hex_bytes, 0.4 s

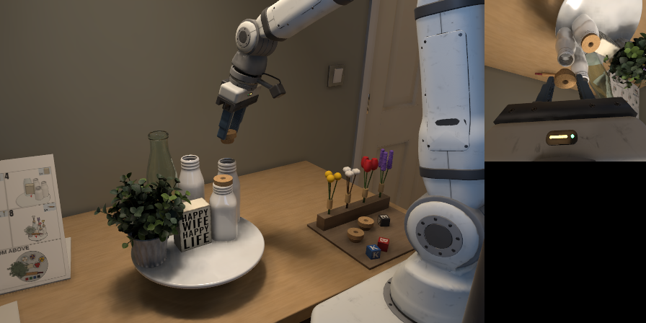R -33 264 870, -28 94 17, -49 1 -87, 43. Base. Camera 591, 0 37 93, 100 0 0

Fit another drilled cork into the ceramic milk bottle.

83380E886800800800AE9800800800
